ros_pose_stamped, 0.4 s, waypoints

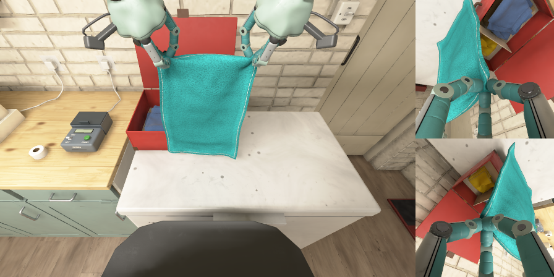R 508 -99 425, 44 19 -88, -40 92 0, 2, tips 0 -9 143, 7 -2 141, -7 7 143. L 507 99 424, 44 -21 -87, 41 91 -1, 5, tips 0 11 144, 9 -5 143, -9 -5 144. Base. Head 0 48. Camera 105 5 600, 67 0 -75, 0 -100 0
right_pose: {position: {x: 0.5080, y: -0.0986, z: 0.4253}, orientation: {x: -0.200, y: 0.948, z: 0.051, w: 0.241}}
right_gripper: {position: 0.0016}
right_thumb: {thumb_x: 0.0000, thumb_y: -0.0092, thumb_z: 0.1427}
right_index: {index_x: 0.0073, index_y: -0.0018, index_z: 0.1408}
right_middle: {middle_x: -0.0067, middle_y: 0.0071, middle_z: 0.1430}
left_pose: {position: {x: 0.5074, y: 0.0992, z: 0.4235}, orientation: {x: 0.200, y: 0.947, z: -0.059, w: 0.243}}
left_gripper: {position: 0.0052}
left_thumb: {thumb_x: 0.0000, thumb_y: 0.0111, thumb_z: 0.1435}
left_index: {index_x: 0.0090, index_y: -0.0051, index_z: 0.1430}
left_middle: {middle_x: -0.0091, middle_y: -0.0049, middle_z: 0.1437}
base: {forward: 0.0000, left: 0.0000, turn_left: 0.000}
head: {pan: 0.001, tilt: 0.839}

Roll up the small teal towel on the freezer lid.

right_pose: {position: {x: 0.5080, y: -0.1027, z: 0.4250}, orientation: {x: -0.199, y: 0.948, z: 0.053, w: 0.242}}
right_gripper: {position: 0.0123}
right_thumb: {thumb_x: 0.0000, thumb_y: 0.0077, thumb_z: 0.1318}
right_index: {index_x: -0.0156, index_y: -0.0087, index_z: 0.1248}
right_middle: {middle_x: 0.0150, middle_y: -0.0087, middle_z: 0.1244}
left_pose: {position: {x: 0.5074, y: 0.0952, z: 0.4239}, orientation: {x: 0.201, y: 0.947, z: -0.057, w: 0.243}}
left_gripper: {position: 0.0132}
left_thumb: {thumb_x: 0.0000, thumb_y: -0.0073, thumb_z: 0.1322}
left_index: {index_x: -0.0157, index_y: 0.0089, index_z: 0.1234}
left_middle: {middle_x: 0.0161, middle_y: 0.0091, middle_z: 0.1233}
base: {forward: 0.0000, left: -0.0610, turn_left: -0.001}
